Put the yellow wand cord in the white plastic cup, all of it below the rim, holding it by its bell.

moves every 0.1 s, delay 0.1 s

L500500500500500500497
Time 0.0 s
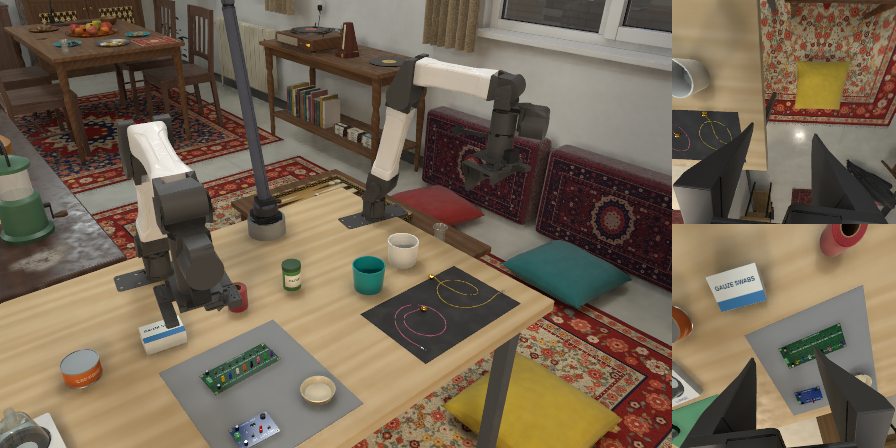C529 R438657445500600503588499548075 L590645557499600499587501549075

L498501497500499500500
L494501493499498499494
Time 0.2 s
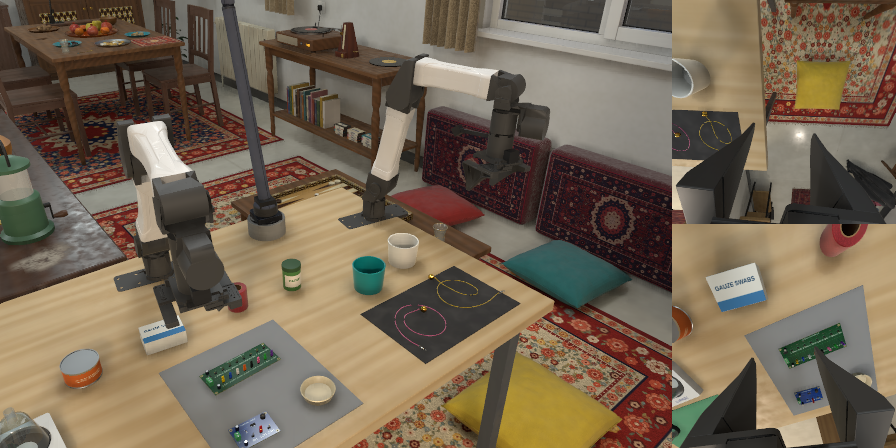C529 R438657445500600503588499548075 L590645557499600499587501549072

L488503486498497498500
L482506478497495497491
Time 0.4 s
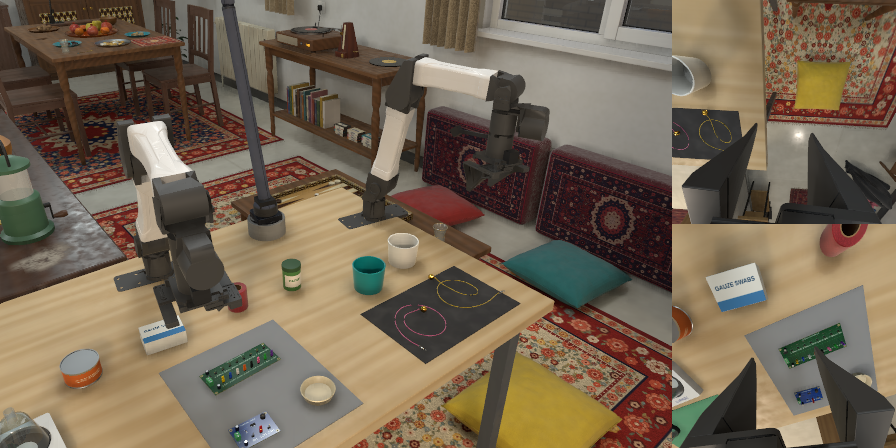C529 R438657446500600503588499548075 L589645556499600499586501550066

L475508469496493496500
L470511463495492496491
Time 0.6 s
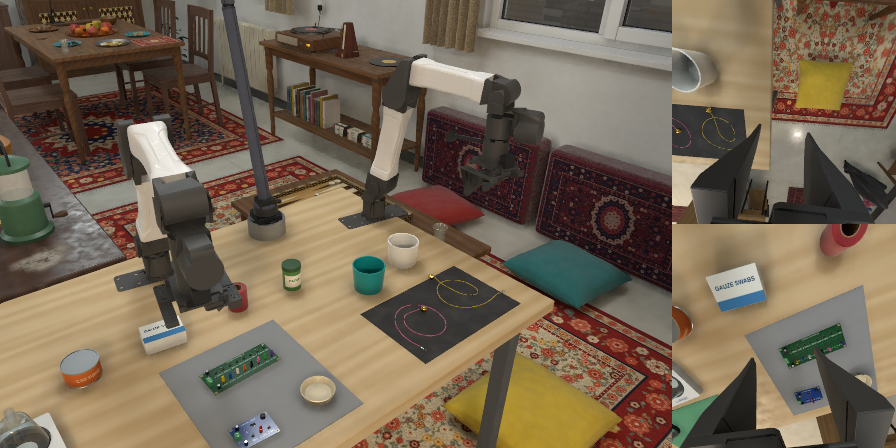C529 R438657445500600503588499548075 L585647551501600497585501553057

L468516460495491495500
L467520459495490495491
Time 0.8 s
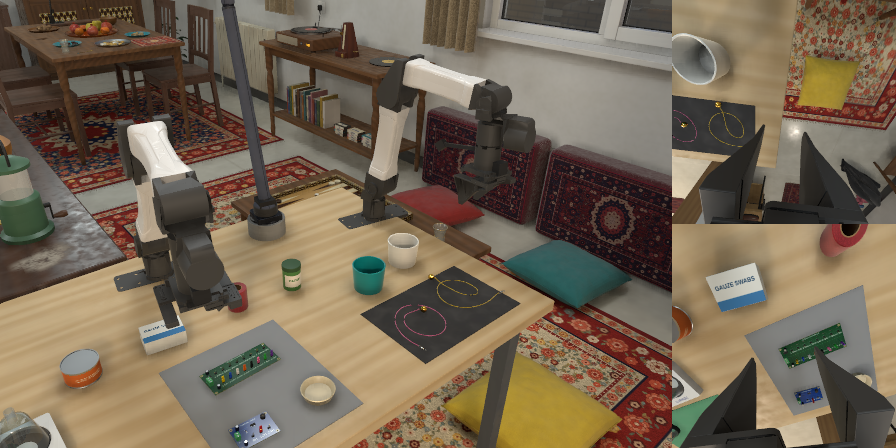C529 R438657445500600503588499548075 L579650543504600495582500558048

L468522460495490495500
L469523461495490495493
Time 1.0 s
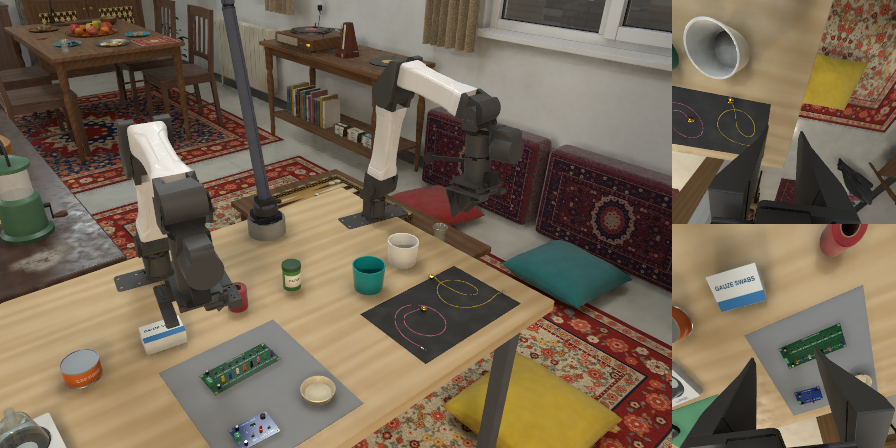C529 R438657445500600503588499548075 L573654535507599492577500563039

L470525462495490494500
L471528464494490494500
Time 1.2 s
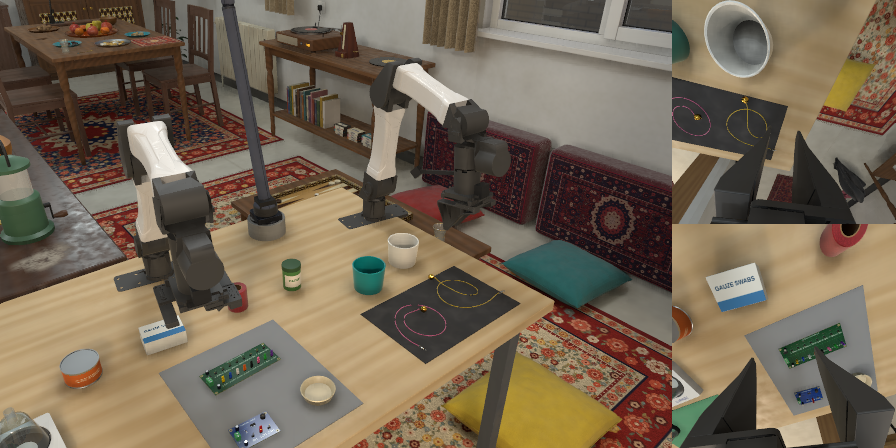C529 R438657445500600503588499548075 L567659527510599489573500568032

L475530469495490495500
L480530475497492496500
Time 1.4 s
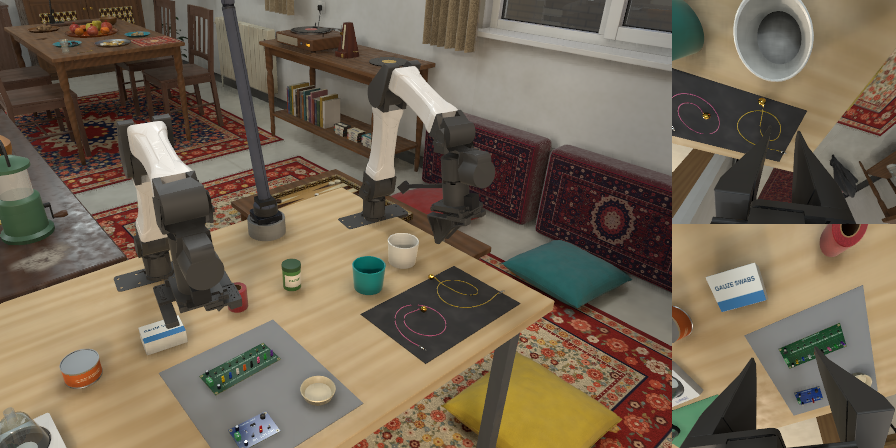C529 R438657446500600503588499548075 L562664520515598485568501573032

L486527482499495497500
L490523490
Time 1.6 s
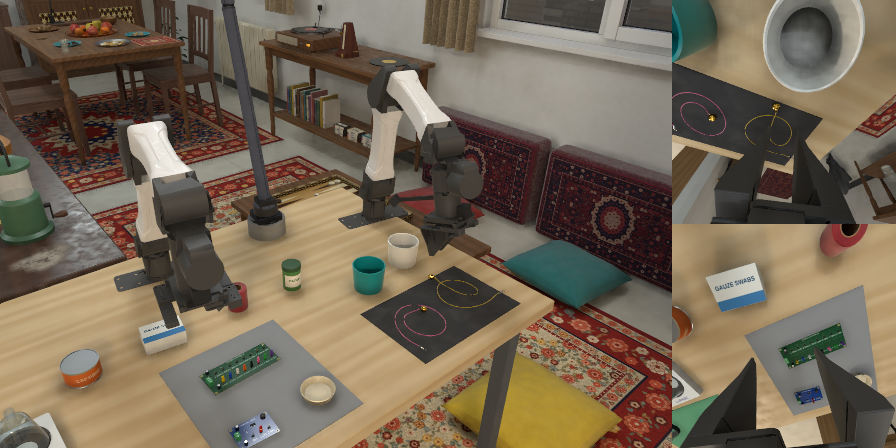C529 R438657445500600503588499548075 L558669515518597483564501576032

L494517495
L497512498
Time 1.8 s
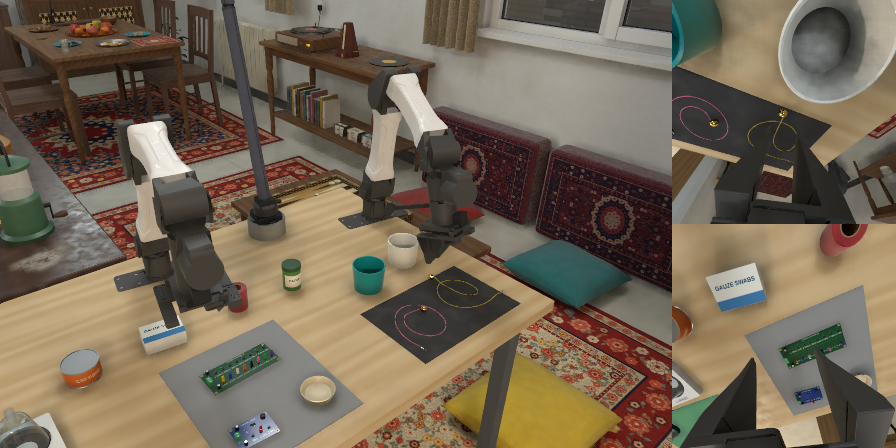C529 R438657445500600503588499548075 L557672513518597483564501577032

hold
hold
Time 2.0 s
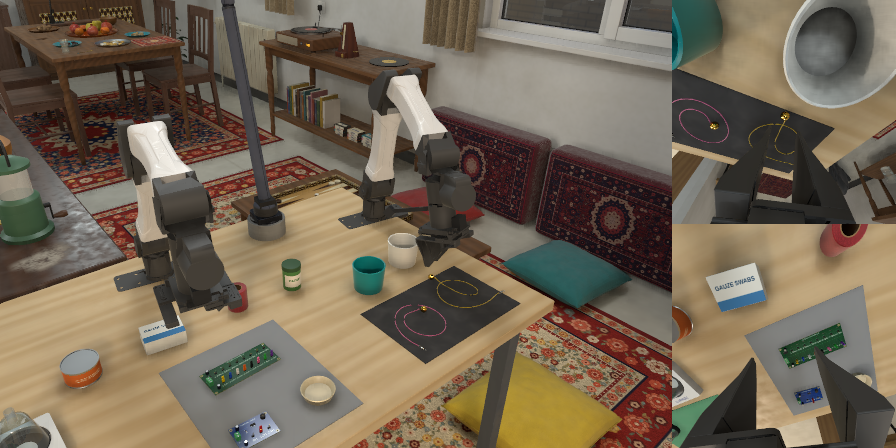C529 R438657446500600503588499548075 L556673513518597483564501577032

L500507501
L500512500
L499518500
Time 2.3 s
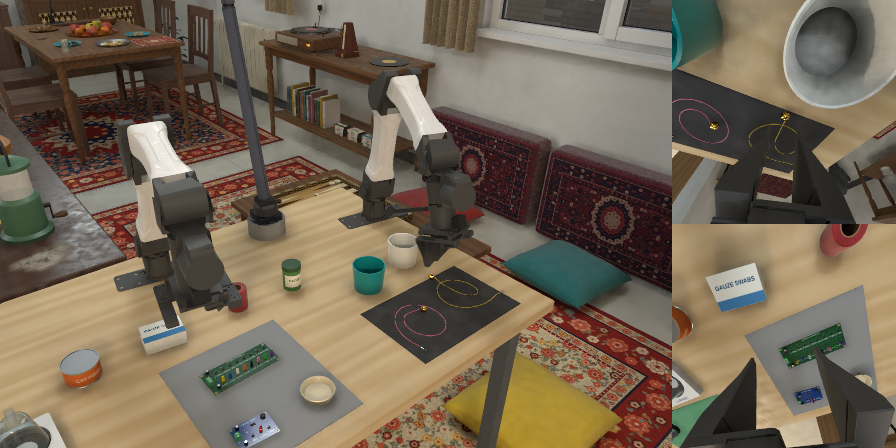C529 R438657446500600503588499548075 L556673513518597483564501577032

L500523500
L501525499
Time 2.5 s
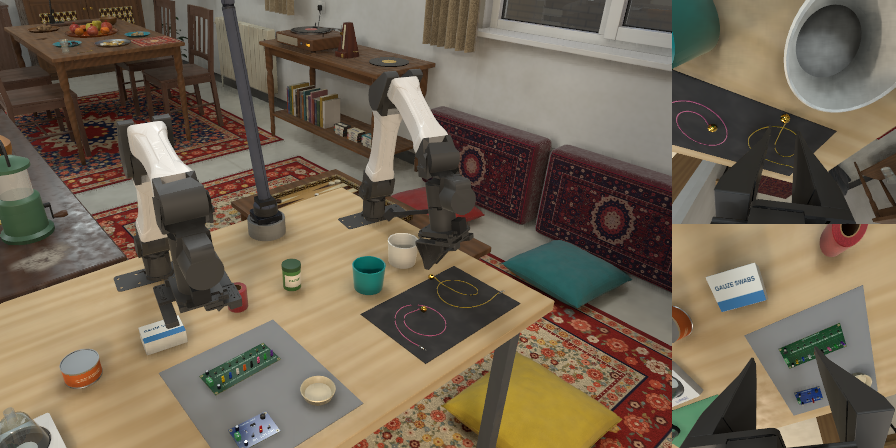C529 R438657445500600503588499548075 L556675512518597483564501577032

L501524499
L501521499501499499478
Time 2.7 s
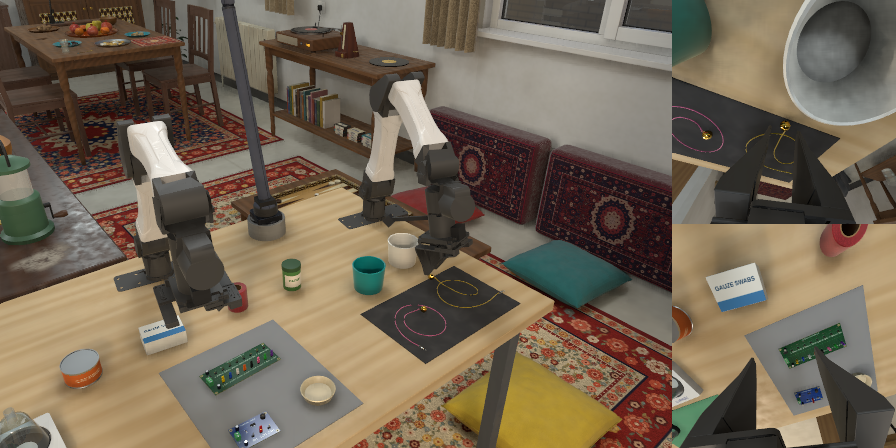C529 R438657445500600503588499548075 L556679512518597483564501577032

L501515500
L501510501
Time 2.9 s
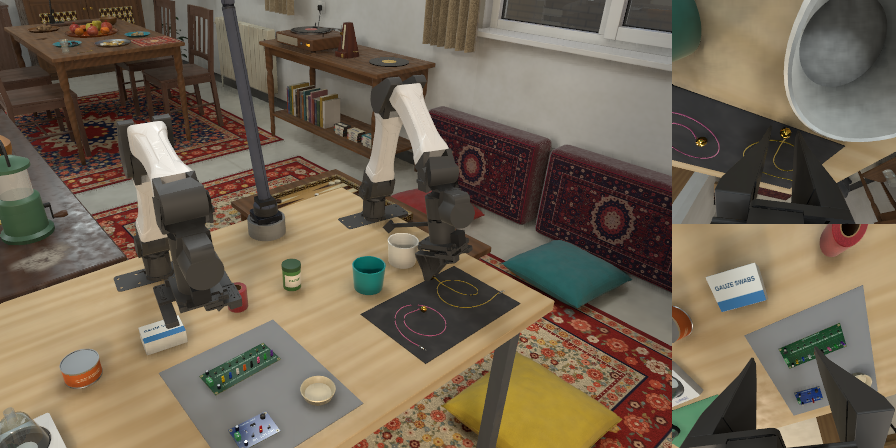C529 R438657445500600503588499548075 L556682511518597483564501577021

L500509500501500500496
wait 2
L500499500499500499500
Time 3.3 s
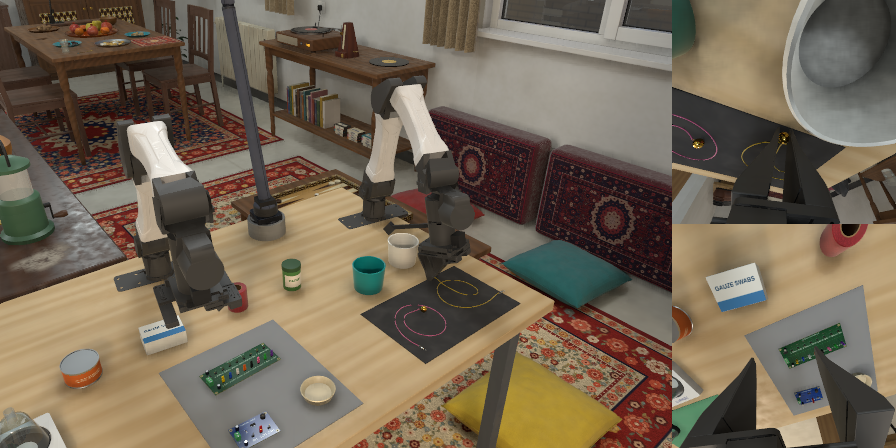C529 R438657445500600503588499548075 L557683512519597484564501577012

L501487500496501497500
L504468498491503494500
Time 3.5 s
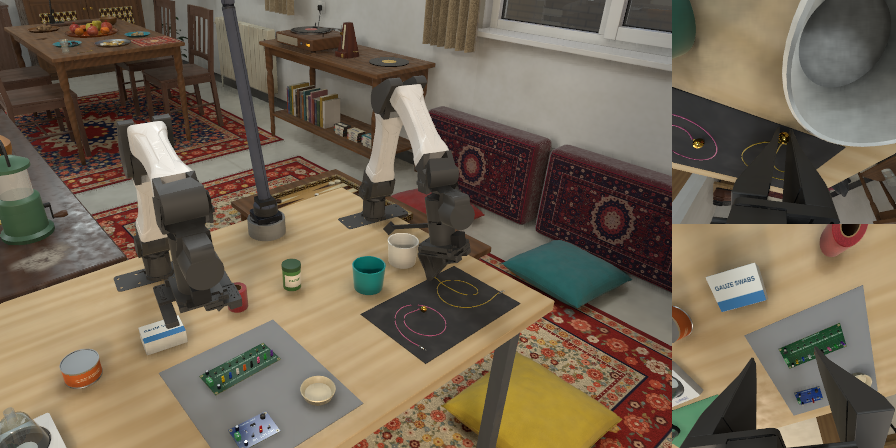C529 R438657446500600503588499548075 L557682512519597483564501577012

L507452496486506491500
L513441495483507489500
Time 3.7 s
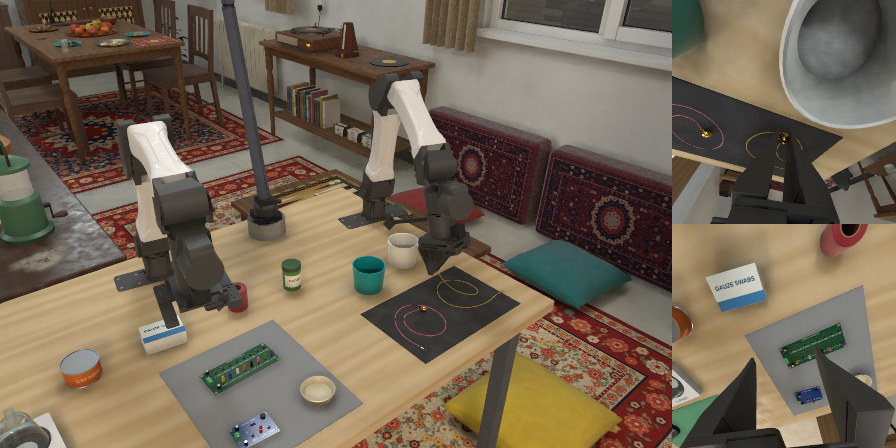C529 R438657445500600503588499548075 L558676511522595477565503576012

L517440495483507488500
L524441495483507488500
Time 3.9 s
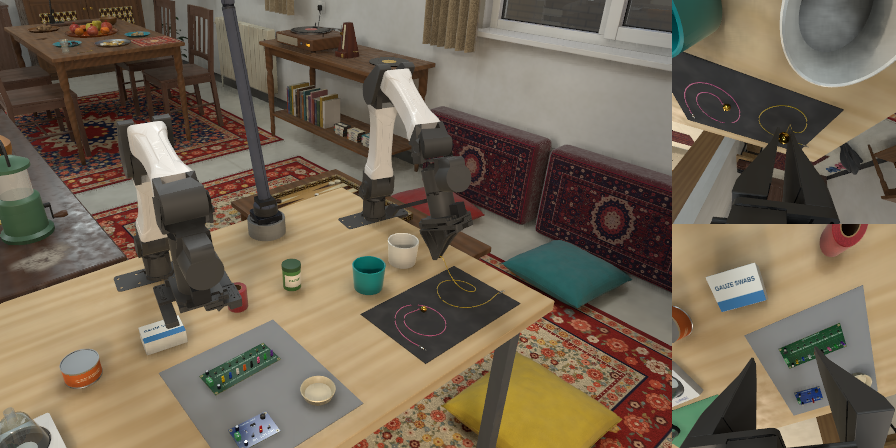C529 R438657445500600503588499548075 L560665510527590465570507571012

L529439493483506488500
L531433490481506488500
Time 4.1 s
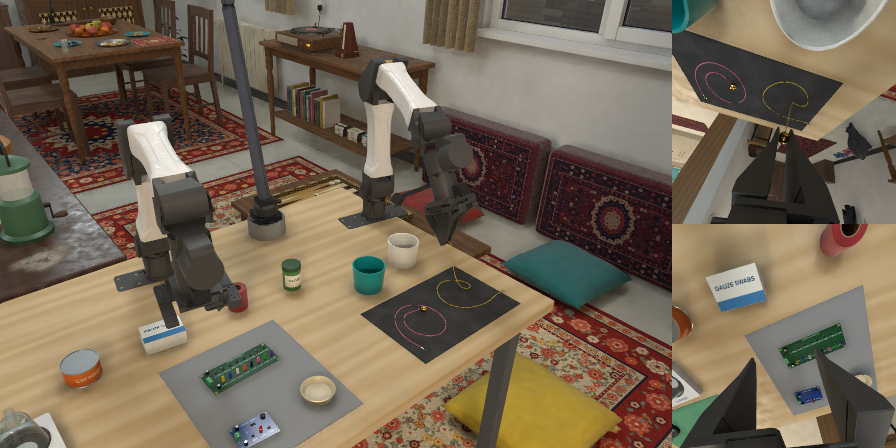C529 R438657445500600503588499548075 L564655510531584456573508567012

L530431488480507488500
L530430489479508488500
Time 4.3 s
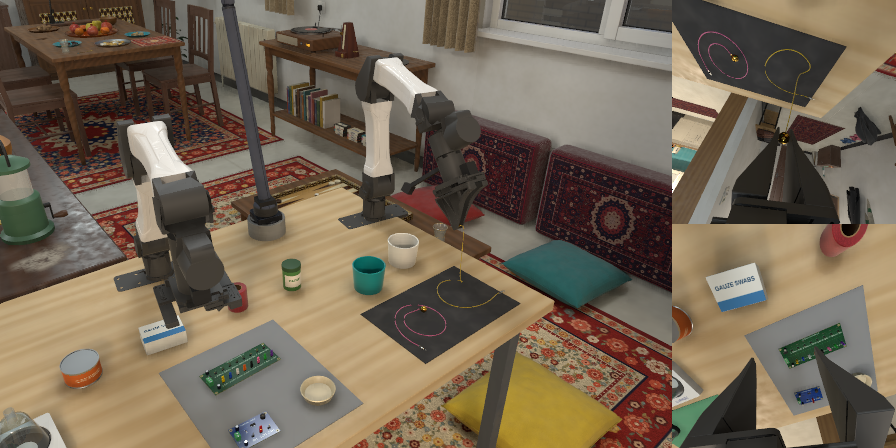C529 R438657445500600503588499548075 L570644508535576446577510564012

L530431490480508488500
L530430491480507487500
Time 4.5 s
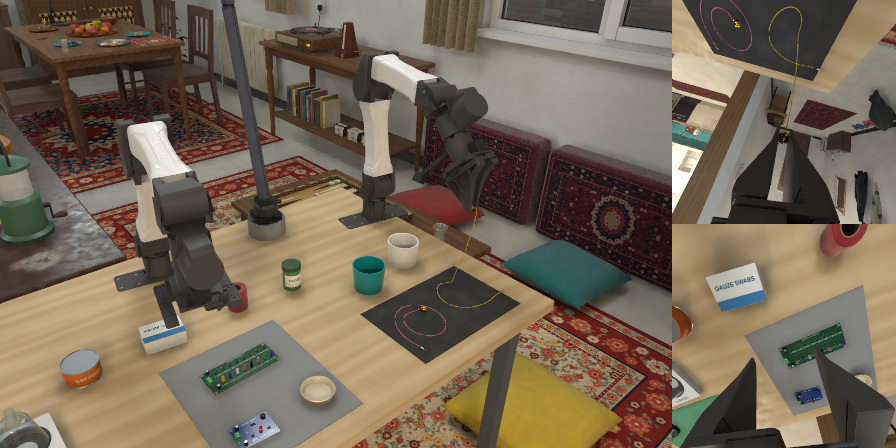C529 R438657445500600503588499548075 L576633506537567435580512558012

L529430491480507487500
L527429493480508487500
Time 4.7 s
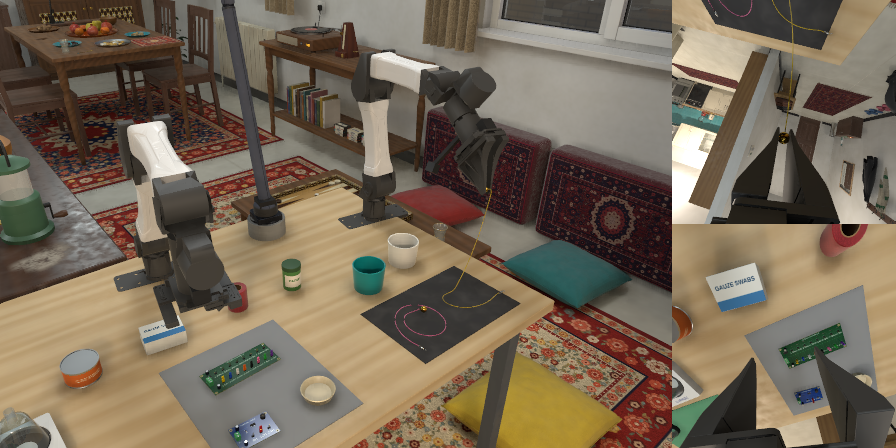C529 R438657445500600503588499548075 L581621504539556427584512553012

L525428494480508487500
L521429495481507487500
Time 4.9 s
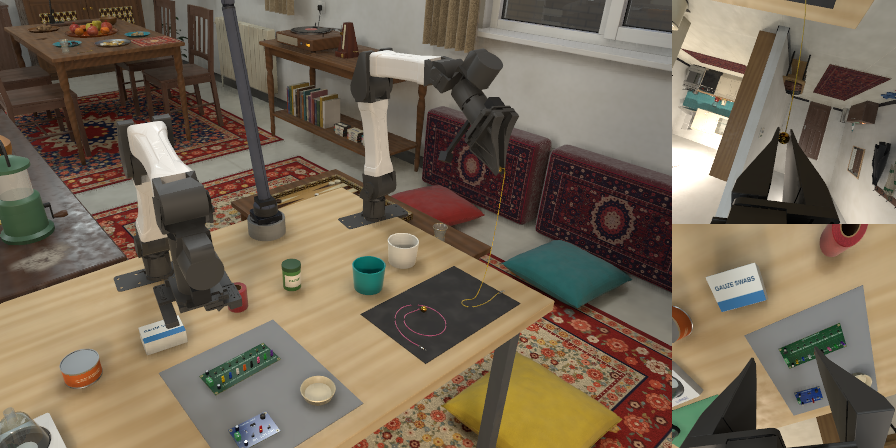C529 R438657445500600503588499548075 L586609503538544419587512548012

L516432495481507488500
L509436496482508489500
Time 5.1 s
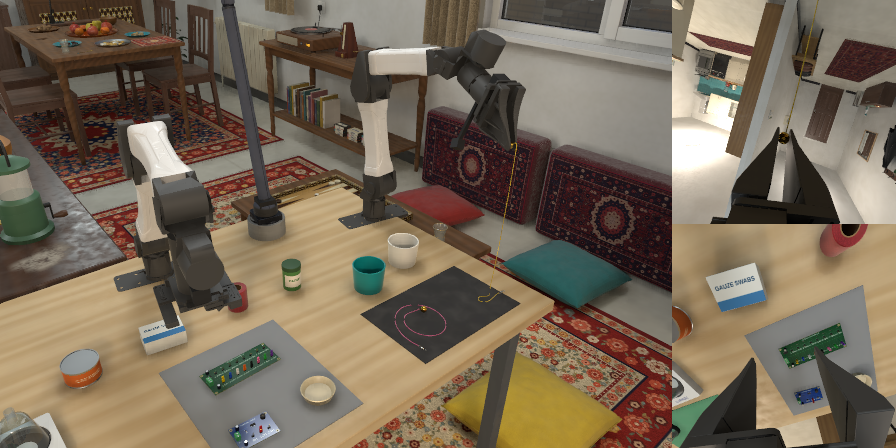C529 R438657445500600503588499548075 L590595503538530412590510542012

L502438499483508489500
L493440504483507489500
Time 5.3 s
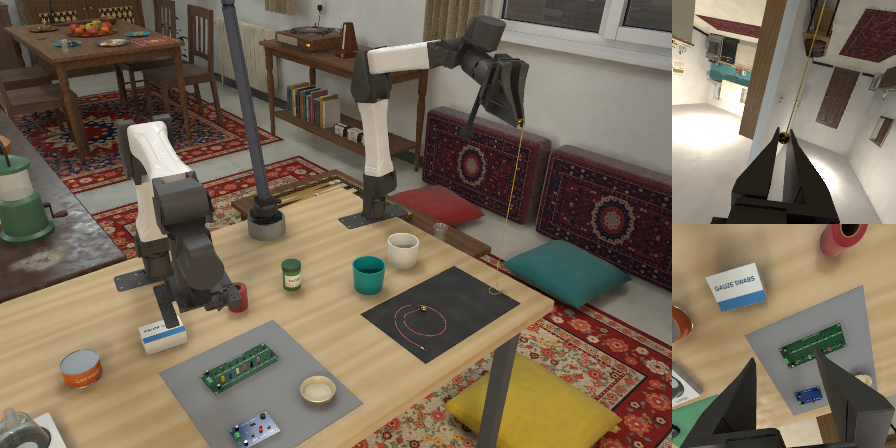C529 R438657445500600503588499548075 L591584502535517408593508536012

L485441509483507489500
L475443516484506490500
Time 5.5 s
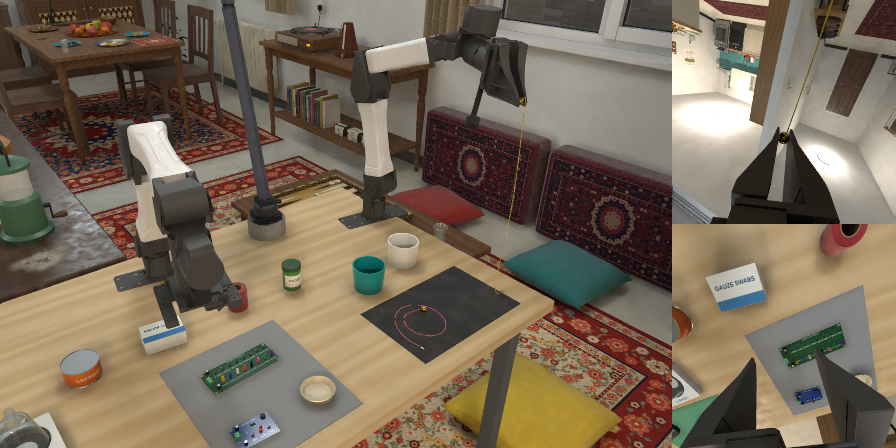C529 R438657445500600503588499548075 L590574503531505405595506532012

L467442521485505490500
L462447524488504492500
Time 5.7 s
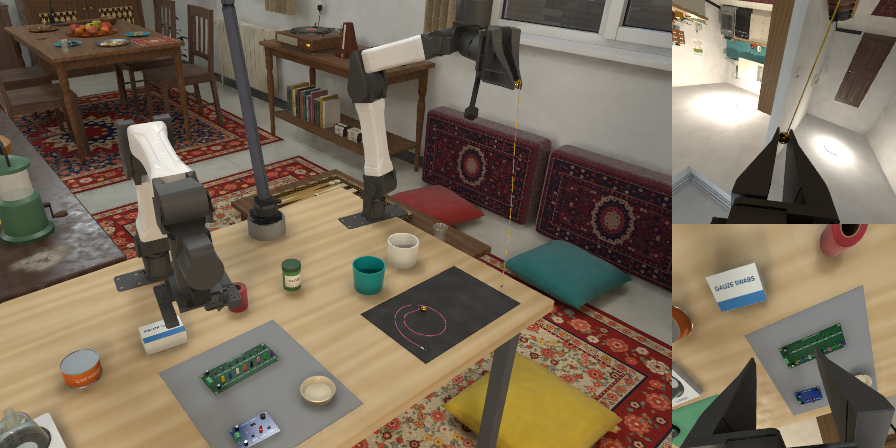C529 R438657445500600503588499548075 L585566505528496404596504528012

L461455524
L461464523496501497500
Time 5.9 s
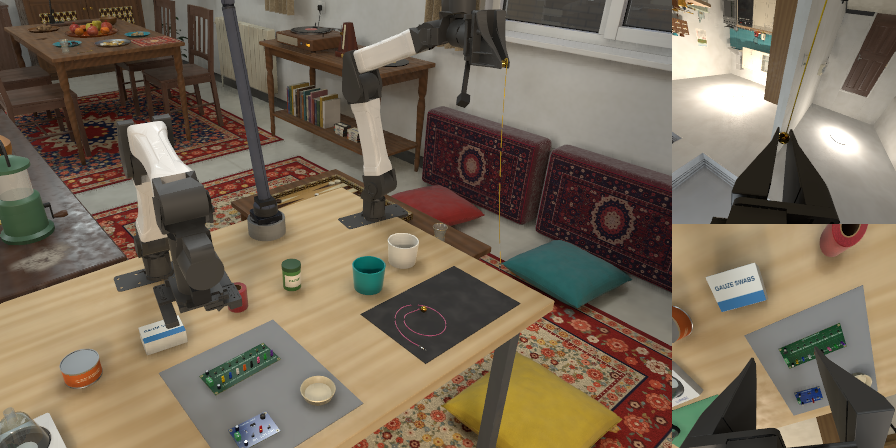C529 R438657445500600503588499548075 L579557509526489404597501526012

L460471522
L461476523499501499500
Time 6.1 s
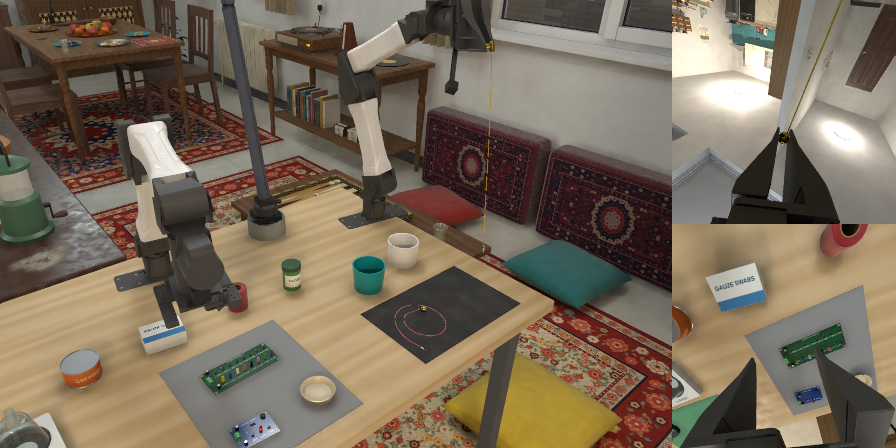C529 R438657445500600503588499548075 L574552512525487404597501525012

L463476523
L464478523
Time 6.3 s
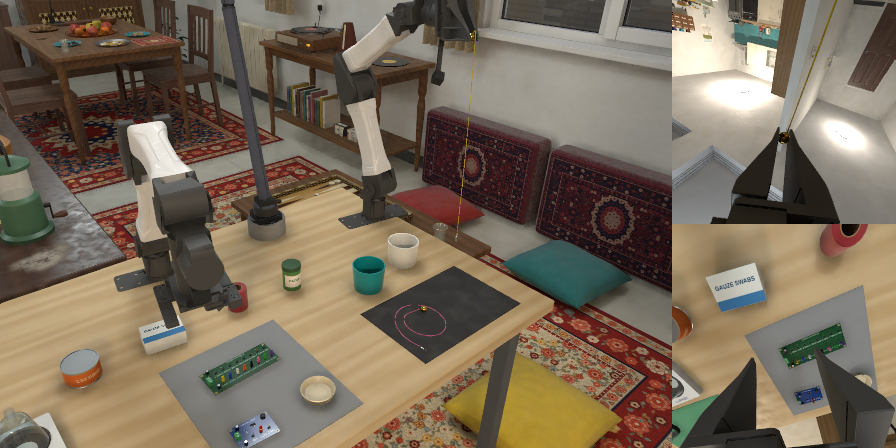C529 R438657445500600503588499548075 L565547517524487404597501524012

L464481524
L464488525
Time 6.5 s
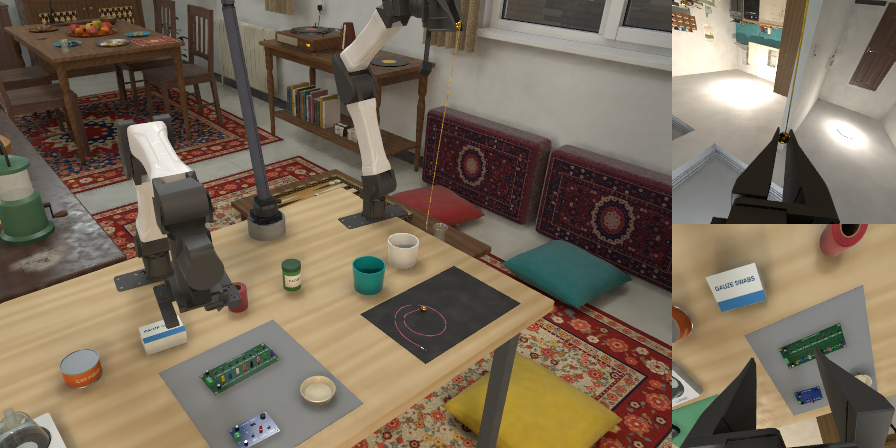C529 R438657445500600503588499548075 L560544519524487404597501524012

L465493524
L468497522
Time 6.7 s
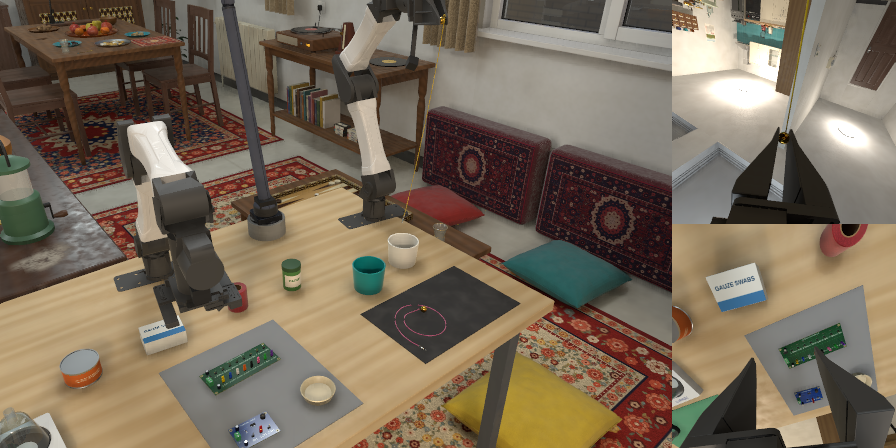C529 R438657445500600503588499548075 L552542524524487404597501524012

L474498520
L481498516
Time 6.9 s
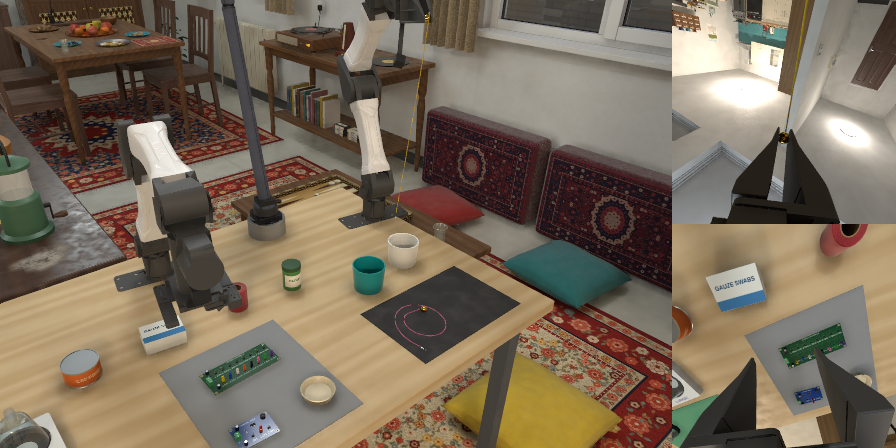C529 R438657445500600503588499548075 L547542527523486404597501523012

L488498512
L494498509
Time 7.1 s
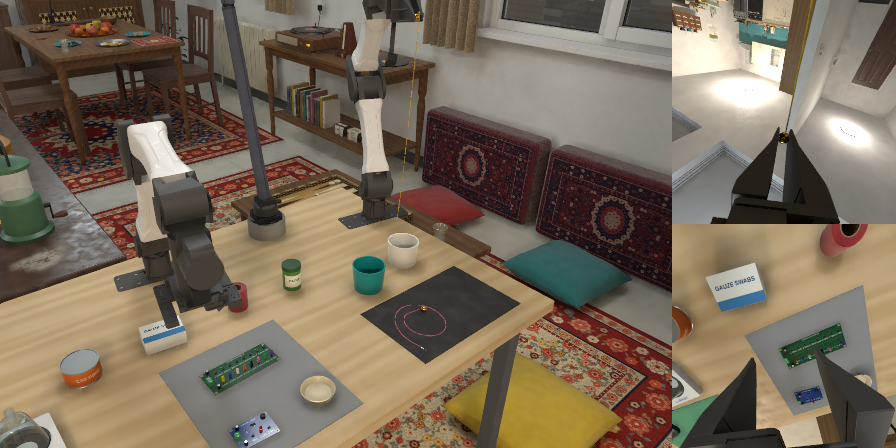C529 R438657445500600503588499548075 L542542529523487404597501523012

hold
hold
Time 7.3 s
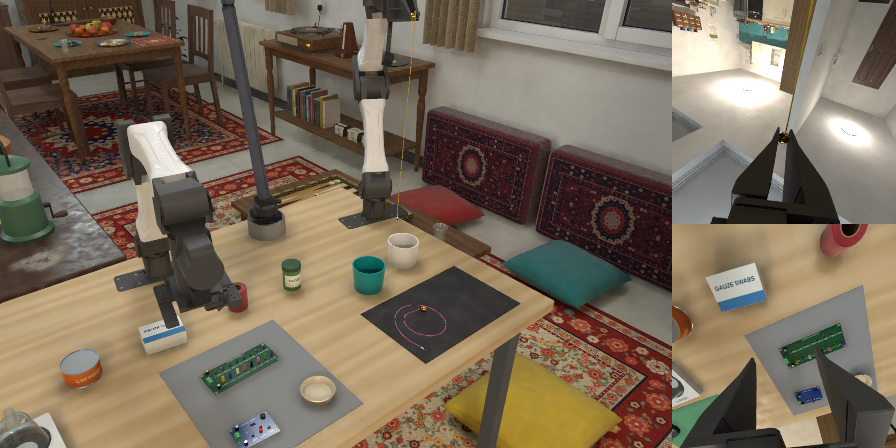C529 R438657445500600503588499548075 L541542530523486404597500523012

L501499505
hold
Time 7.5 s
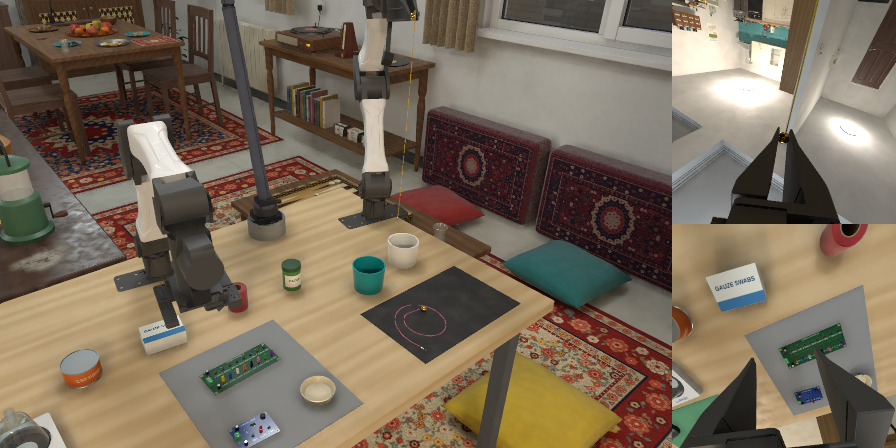C529 R438657445500600503588499548075 L541542530523486404597501524012

hold
L501509504504499500500
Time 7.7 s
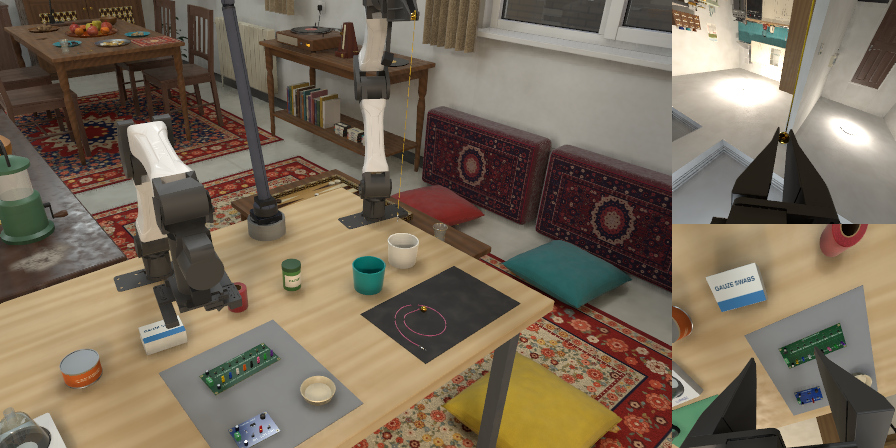C529 R438657445500600503588499548075 L541541531524486404597501524012

L502518506508499501500
L503525505510499502500
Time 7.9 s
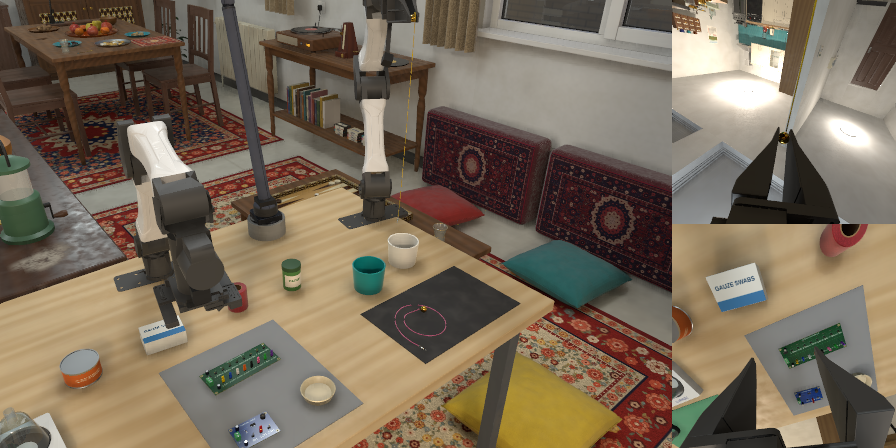C529 R438657445500600503588499548075 L541544531524489403597500524012

L503526506510499503500
L502533502512500504500
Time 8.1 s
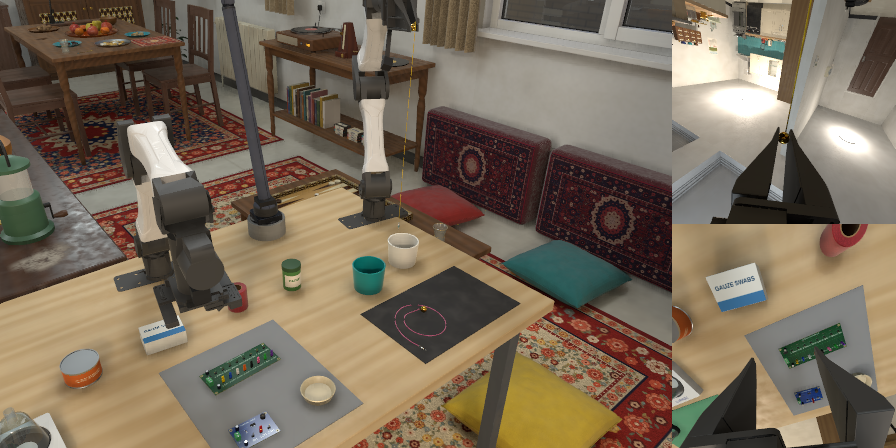C529 R438657445500600503588499548075 L541548532525496403597500525012

L500540502513500504500
L499549500516500505500
